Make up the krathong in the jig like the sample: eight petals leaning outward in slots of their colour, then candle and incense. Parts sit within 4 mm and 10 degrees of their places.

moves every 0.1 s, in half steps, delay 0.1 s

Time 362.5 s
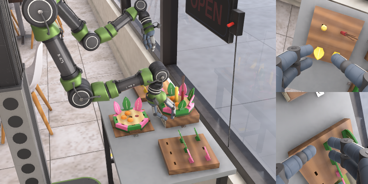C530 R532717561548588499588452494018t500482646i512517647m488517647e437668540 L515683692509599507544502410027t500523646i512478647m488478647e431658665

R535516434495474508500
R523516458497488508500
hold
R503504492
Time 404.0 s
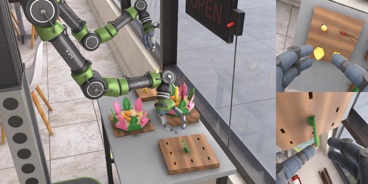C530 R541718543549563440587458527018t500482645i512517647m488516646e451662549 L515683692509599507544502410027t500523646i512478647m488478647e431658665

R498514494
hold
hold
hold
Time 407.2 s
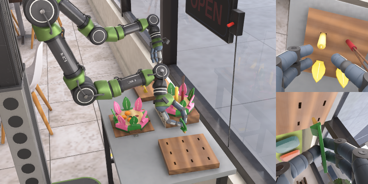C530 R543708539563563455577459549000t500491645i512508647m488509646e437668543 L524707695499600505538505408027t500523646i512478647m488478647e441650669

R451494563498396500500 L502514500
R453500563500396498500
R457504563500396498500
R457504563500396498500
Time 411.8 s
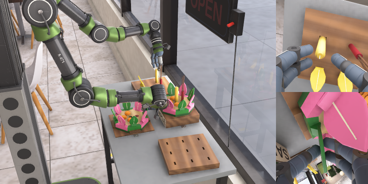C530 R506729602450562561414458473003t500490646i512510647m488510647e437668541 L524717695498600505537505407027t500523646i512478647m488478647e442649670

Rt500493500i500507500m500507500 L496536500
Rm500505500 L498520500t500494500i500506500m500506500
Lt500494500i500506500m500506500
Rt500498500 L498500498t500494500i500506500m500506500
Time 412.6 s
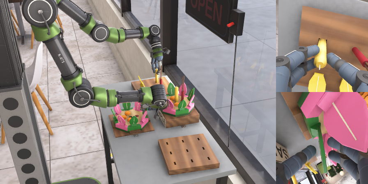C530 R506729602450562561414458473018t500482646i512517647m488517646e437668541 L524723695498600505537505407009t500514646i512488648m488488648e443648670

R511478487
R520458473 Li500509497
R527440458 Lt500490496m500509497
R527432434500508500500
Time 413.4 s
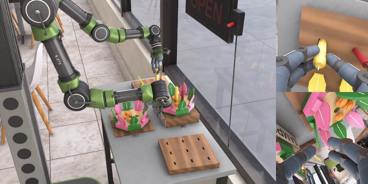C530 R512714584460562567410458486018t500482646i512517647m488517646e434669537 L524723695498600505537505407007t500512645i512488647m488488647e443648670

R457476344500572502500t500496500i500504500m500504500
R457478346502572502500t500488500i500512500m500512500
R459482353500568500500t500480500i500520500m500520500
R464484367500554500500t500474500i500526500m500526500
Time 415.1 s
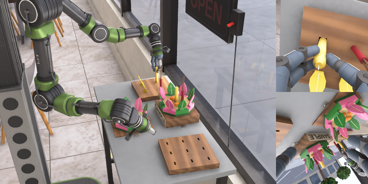C530 R501708537508562578419458541079t500452646i512547647m488547647e405671539 L524719695498600505537505407007t500512645i512488647m488488647e442649670

L478388478
L461406461
L444434440
L428464413
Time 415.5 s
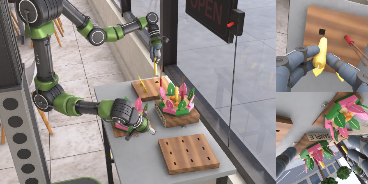C530 R501708537508562578419458541079t500452646i512547647m488547647e405671539 L521702692499600505537505407007t500512645i512488647m488488647e438652667

L420482388
L421494368
L430496357
L441496349
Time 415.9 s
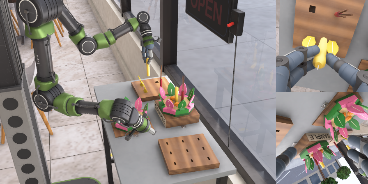C530 R501708537508562578419458541079t500452646i512547647m488547647e405671539 L509697675499600505537505407007t500512645i512488647m488488647e425662657

L447496346
L451498344
L453498342
L455496342
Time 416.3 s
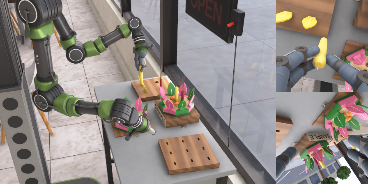C530 R501708537508562578419458541079t500452646i512547647m488547647e405671539 L499697649499600505537506407007t500512645i512488647m488488647e413667647

L455496342
L455498344
L457504348
L460524365
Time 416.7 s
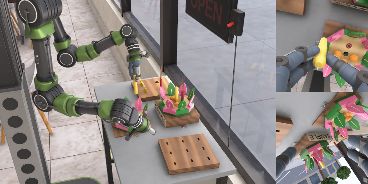C530 R501708537508562578419458541079t500452646i512547647m488547647e405671539 L492696621498600506537506407007t500512645i512488647m488488647e406669640

L466546385
L476570420
L484578451
L492568477
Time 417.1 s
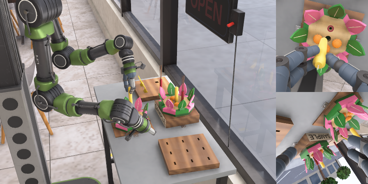C530 R501708537508562578419458541079t500452646i512547647m488547647e405671539 L486703601498600505537506407007t500512645i512488647m488488647e401670638

L495550492
L496528498t500491497i500510496m500509496
hold
hold
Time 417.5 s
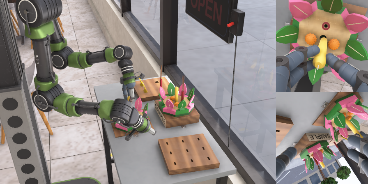C530 R501708537508562578419458541079t500452646i512547647m488547647e405671539 L485713597498600505537505407007t500512645i512488647m488488647e399670638

hold
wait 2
L498498502
L500498504
hold
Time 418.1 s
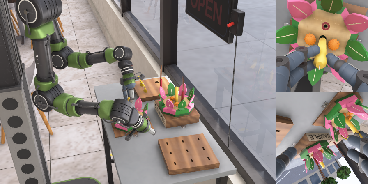C530 R501708537508562578419458541079t500452646i512547647m488547647e405671539 L485713597498600505537505407007t500513645i512489647m488489646e399670638

hold
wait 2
L496504500500500498500
L496508502
L496512502500500496500
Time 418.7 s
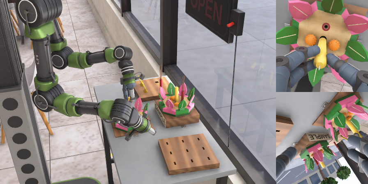C530 R501708537508562578419458541079t500452646i512547647m488547647e405671539 L485713598498600505537505407007t500513645i512489647m488489646e399670638

L498514502
L498514502
L498514500
L498514500
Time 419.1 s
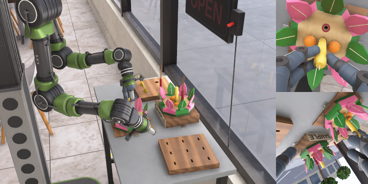C530 R501708537508562578419458541079t500452646i512547647m488547647e405671539 L485716598500600505537505407007t500513645i512489647m488489646e397671638

L498514500
L498514502
L496516502
L496516502
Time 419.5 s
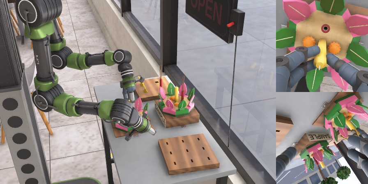C530 R501708537508562578419458541079t500452646i512547647m488547647e405671539 L485718598500600505537505407007t500513645i512489647m488489646e397671639

L496516502
L498514502
L498510502
hold
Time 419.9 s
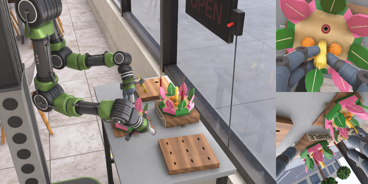C530 R501708537508562578419458541079t500452646i512547647m488547647e405671539 L485720598500600505537504407007t500513645i512489646m488489646e397671639

hold
L498498500
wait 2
L498500502
Lt500492497i500507497m500506498
Lt500497499i500503499m500502499
Lt500501500i500499500m500499500
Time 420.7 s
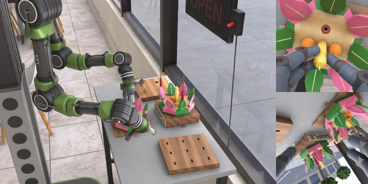C530 R501708537508562578419458541079t500452646i512547647m488547647e405671539 L485721598500600505537505407008t500513645i512488647m488488646e397671639

Lt500502500i500498500m500498500
Lt500503500i500497500m500497500
Lt500504500i500496500m500496500
Lt500508500i500492500m500491500
Lt500506500m500493500
L498498500
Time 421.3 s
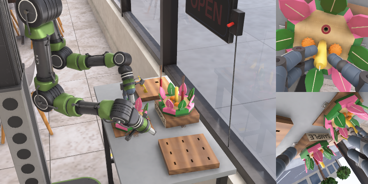C530 R501708537508562578419458541079t500452646i512547647m488547647e405671539 L485721598500600505537505407018t500518646i512484647m488484646e397671639

hold
hold
L498492500
L498482502
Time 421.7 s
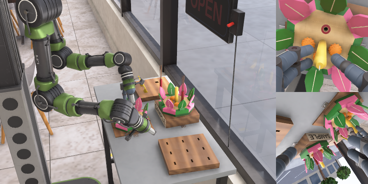C530 R501708537508562578419458541079t500452646i512547647m488547647e405671539 L485721598500600505537505407026t500522646i512479647m488479647e397671639

L498456502
L498432502
L501416510
L508414523500502502500
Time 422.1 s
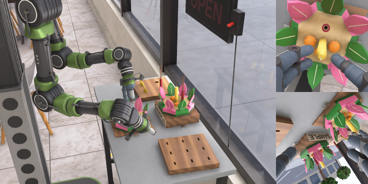C530 R501708537508562578419458541079t500452646i512547647m488547647e405671539 L485713598500600505537504407027t500522646i512479647m488479647e397671638

L526426552500504502500
L544440581500508502500
L560458611500510500500
L571470629502514500500
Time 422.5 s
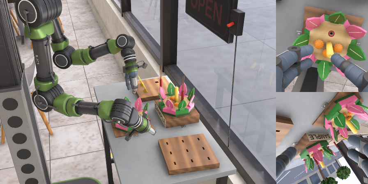C530 R501708537508562578419458541079t500452646i512547647m488547647e405671539 L491701607500600505534504406027t500522646i512479647m488479647e403670638

L574480638502514500500
L574482640502516502500
L574482640500516502500
L574482640500516500500
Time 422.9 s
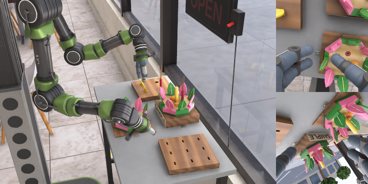C530 R501708537508562578419458541079t500452646i512547647m488547647e405671539 L504697630499600505526505403027t500522646i512479647m488479647e415667642

L574482640500516500500
L574482638502516500500
L574484636502514500500
L571490631502512500500
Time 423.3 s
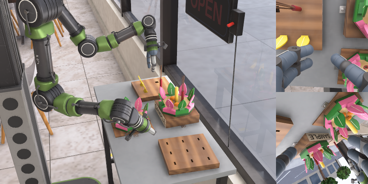C530 R501708537508562578419458541079t500452646i512547647m488547647e405671539 L516695651499600504517504402027t500522646i512479647m488479647e431660650

L560504613
L547518592
L530528558502502500500
L514528531
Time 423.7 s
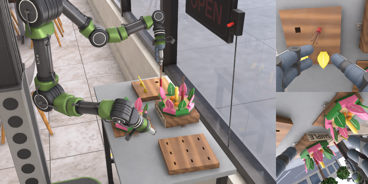C530 R501708537508562578419458541079t500452646i512547647m488547647e405671539 L528696673499600505512505401027t500522646i512479647m488479647e444651660

L503520512
L500510502500500498500
hold
hold
